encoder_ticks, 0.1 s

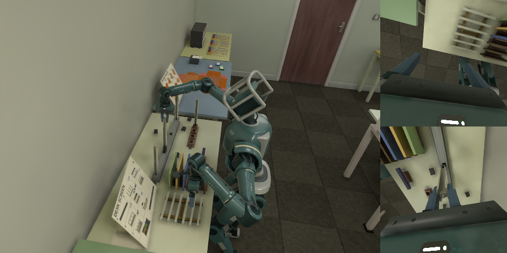R joints 111 30 -107 73 -71 90 -49, 551 -186 326, 0 0 -100, 100 0 0, 21. L joints 109 98 -79 125 106 -116 31, 269 420 354, 0 0 -100, 0 -100 0, 110. Torso joints 376. Base. Camera 204 1254 1342, 10 -81 -58, -99 -16 5
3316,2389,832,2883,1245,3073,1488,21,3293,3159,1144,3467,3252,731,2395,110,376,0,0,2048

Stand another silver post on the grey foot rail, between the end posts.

3305,2377,832,2872,1240,3063,1489,1,3293,3160,1144,3467,3253,731,2395,110,376,0,0,2048
